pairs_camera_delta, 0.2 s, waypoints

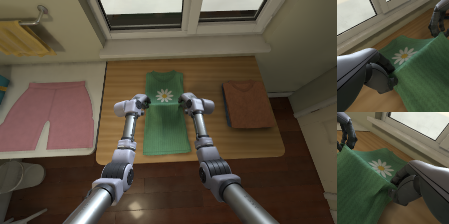R 82 -44 925, -26 37 89, -33 -90 28, 1, tips 16 44 121, 22 60 125, 5 61 125, -12 59 121, -30 56 109. L -128 -38 923, 25 36 90, -27 92 -29, 2, tips 16 -43 122, 22 -60 126, 5 -60 125, -12 -58 121, -30 -55 109. Base. Camera 921, 0 -36 -93

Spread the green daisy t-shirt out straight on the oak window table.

R: position x=+1 y=-8 z=-22 rotation rx=+0.0 ry=-1.4 rz=+0.5 grip=-1 thumb thumb_x=+3 thumb_y=+22 thumb_z=-12 index index_x=-2 index_y=-20 index_z=-8 middle middle_x=+0 middle_y=-10 middle_z=-4 ring ring_x=+0 ring_y=-3 ring_z=-1 little little_x=+0 little_y=+0 little_z=+0 | L: position x=-1 y=-8 z=-21 rotation rx=+0.5 ry=+1.4 rz=-0.5 grip=-2 thumb thumb_x=+3 thumb_y=-26 thumb_z=-13 index index_x=-2 index_y=+20 index_z=-8 middle middle_x=+0 middle_y=+11 middle_z=-4 ring ring_x=+0 ring_y=+3 ring_z=-1 little little_x=+0 little_y=+0 little_z=+0 | base forward=+0 left=+0 turn_left=+0.0
